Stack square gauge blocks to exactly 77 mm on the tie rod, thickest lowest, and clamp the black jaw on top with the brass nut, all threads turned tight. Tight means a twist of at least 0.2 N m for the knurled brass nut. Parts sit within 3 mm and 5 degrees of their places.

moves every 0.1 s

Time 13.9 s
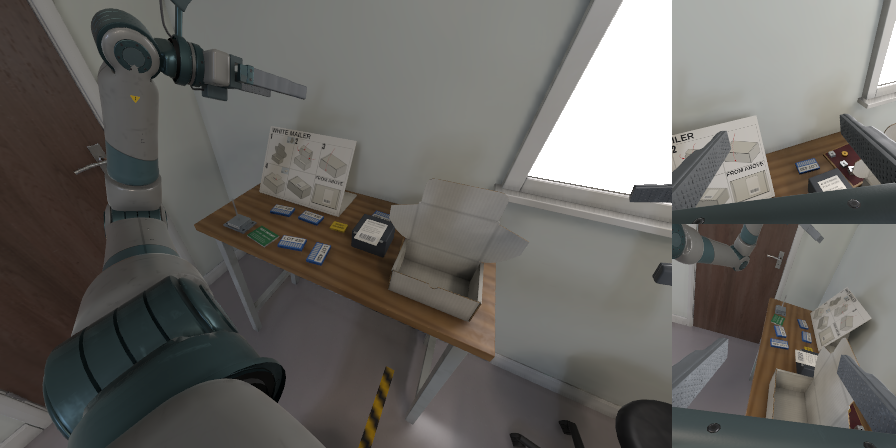C539 R595548303421533552548481585128e645591214 L473526396570532564570490429128e392582346

R500499498 L500499498
R500498498 L500497498
R500494498e500495501 L500493498e500494500
R500488498e500488501 L500487498e500488500
R500480498e499481501 L500480498e500481500
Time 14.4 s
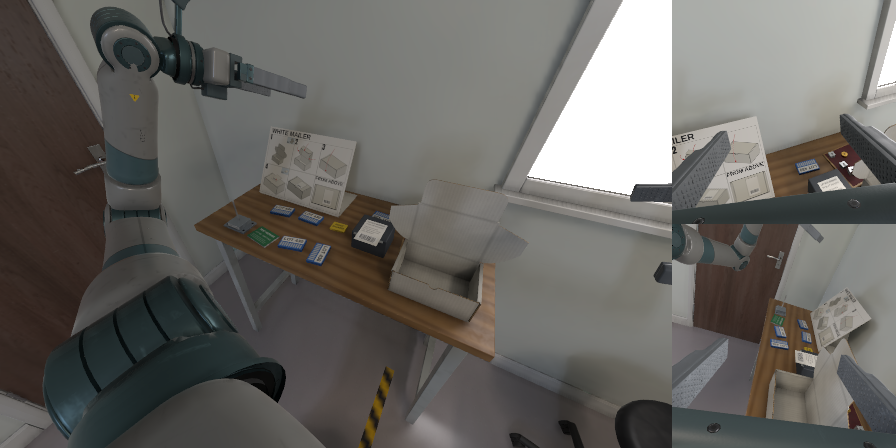C539 R595547302421533552548481585128e645591214 L473526396570532564570490429128e392581346

R500474498e500475501 L500474498e500475500
R500469498e500471502 L500468498e499469500
R500467498e500469502 L500466498e499467501
R500467498e500469502 L500466498e499467500
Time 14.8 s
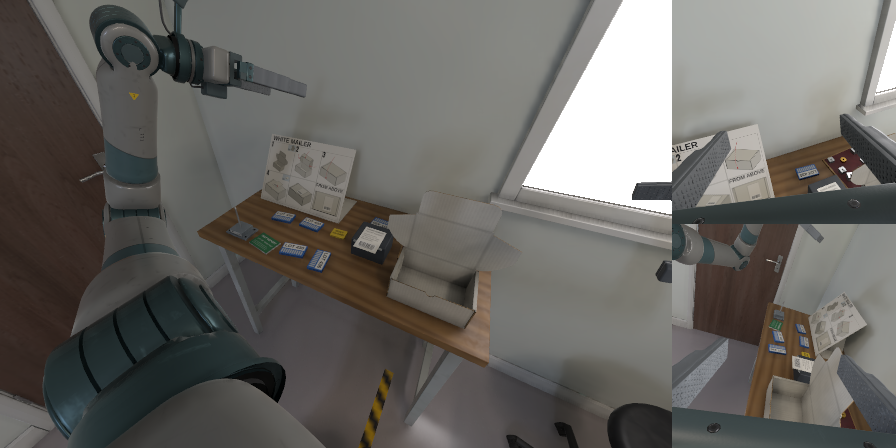C539 R595547302421533552548481585128e645590214 L473525396570532564570490429128e392580347

R500468498e500470502 L500467498e499468500
R500470499e500471502 L500469498e499470500
R500472499e500473501 L500472498e500473500
R500473498e500474501 L500473498e500474500
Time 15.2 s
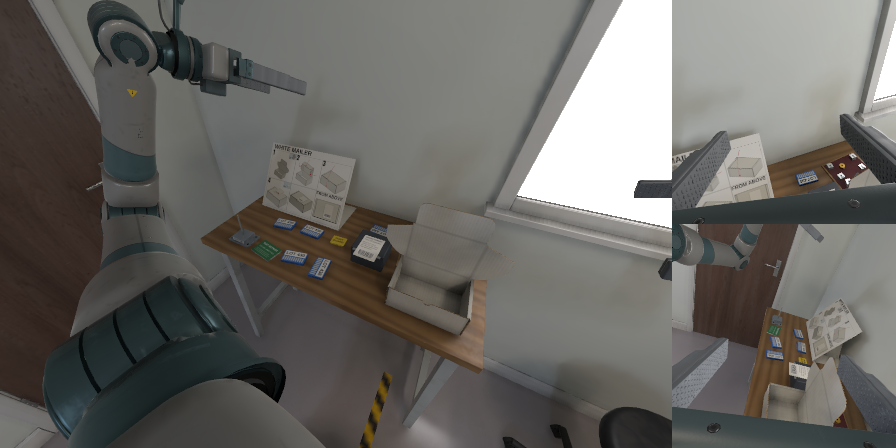C539 R595546303421533552548481585128e645589214 L473524396570532564570490429128e391578347

R500474498e500475501 L500474498e500475500
R500474498e500476501 L500474498e500475500
R500475498e499476501 L500475498e500476500
R500474498e499475500 L500474498e500476500
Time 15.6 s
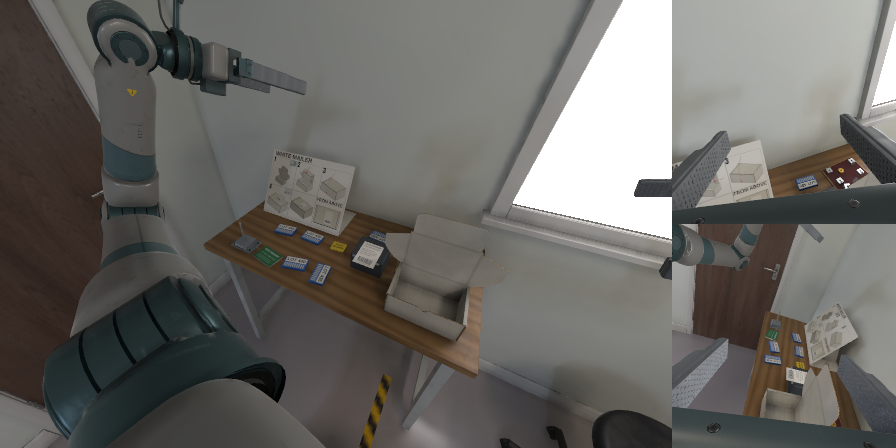C539 R595546303421533552548481585128e645589214 L473524396570532564570490429128e391579347

R500473498e499474500 L500472498e500474500
R500472498e500472501 L500470498e500472500
R500472498e500473501 L500471498e500472500
R500473498e500474501 L500472498e500473500
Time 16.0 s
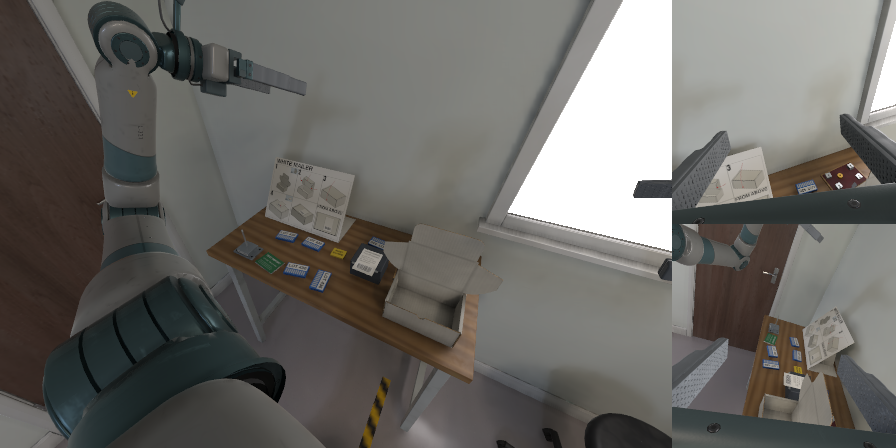C539 R595546303421533552548481585128e645589214 L473524396570532564570490429128e391578347

R500474498e500475501 L500474498e500475500
R500475498e499476501 L500475498e500476500
R500477498e499477500 L500477498e501478499
R500481498e498480499 L499481497e501483499
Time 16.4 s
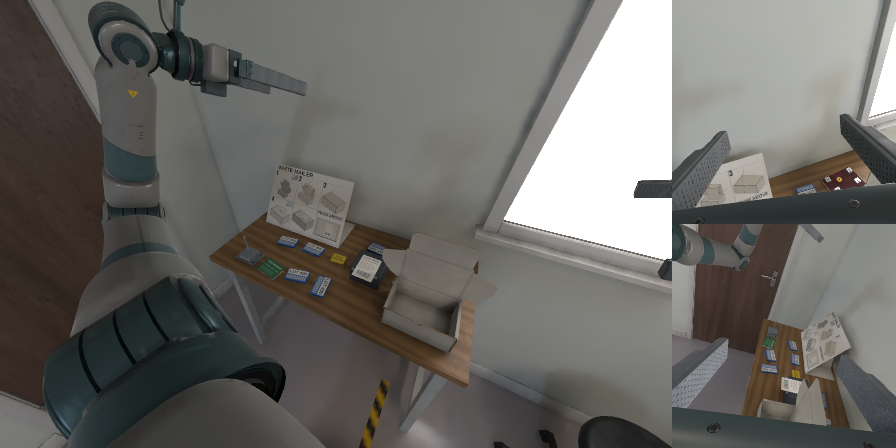C539 R595546302421533552548481585128e645590214 L473525396570532564570490429128e392580346

R500487498e499487499 L499487497
R500494498
hold
hold
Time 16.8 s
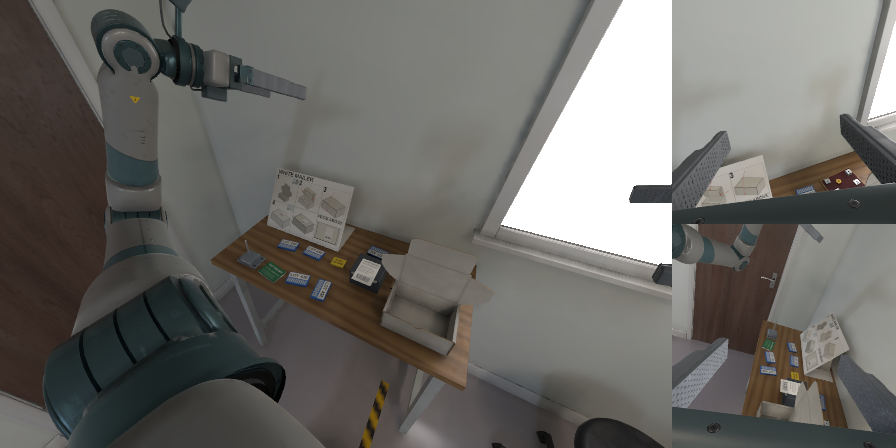C539 R595548303421533552549481585128e645591213 L472526396570532564570490429128e392582346

B501502499
B506508497
B513517493
B522527488
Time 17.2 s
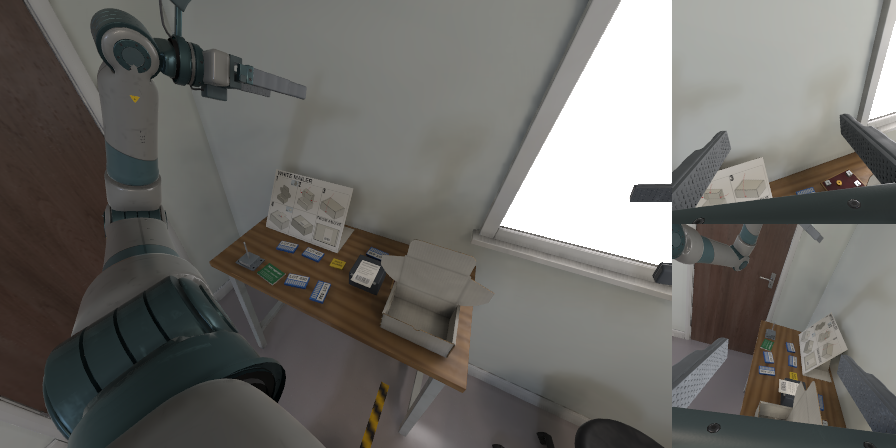C539 R595547303421533552549481585128e645591216 L472525396570532564570491429128e392582348

L500502506 B529536484
L499502506 B534544482
B538549480
B541552478
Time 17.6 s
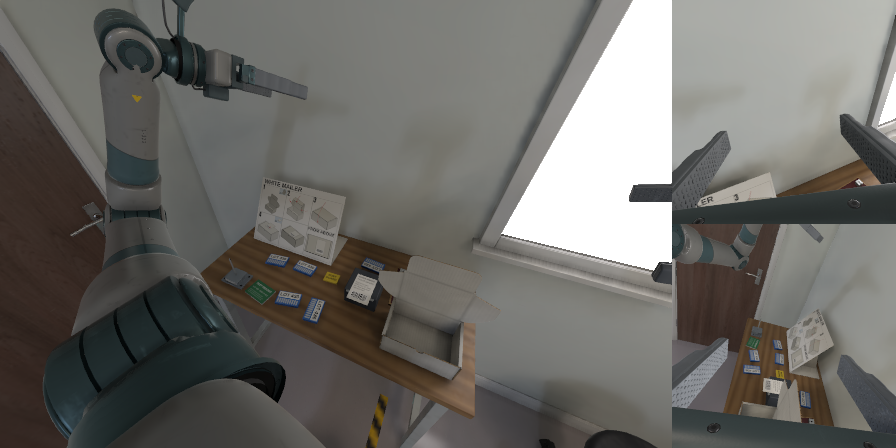C539 R595548303421533552549481585128e645591214 L473526397570533564570490429128e392581346

B543554476
B543553477
B541551478
B537546480
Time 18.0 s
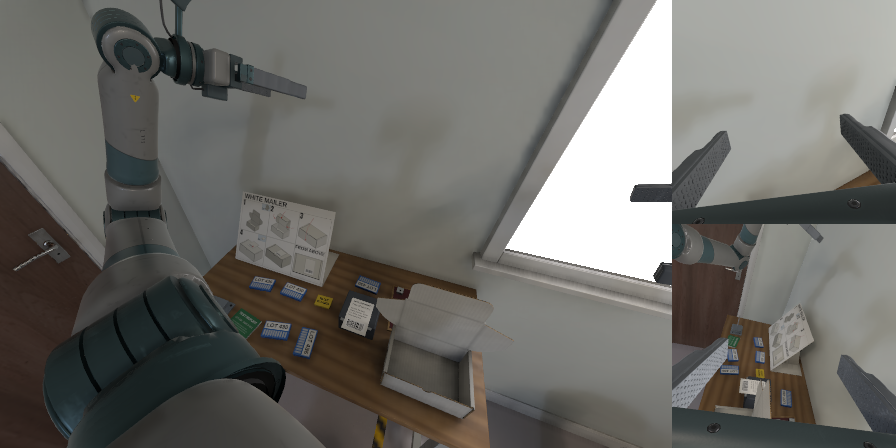C539 R595548303421533552549481585128e645591213 L473526396570532564570490429128e392581346

B532541482
B526533486
B519525490
B511514494
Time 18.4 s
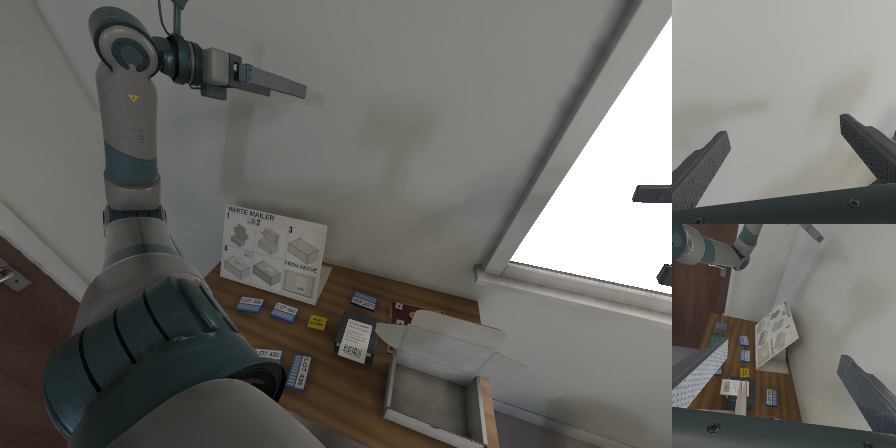C539 R595548302421533552548481585128e645591211 L473526395570533564570490429128e392581345

hold
hold
hold
hold
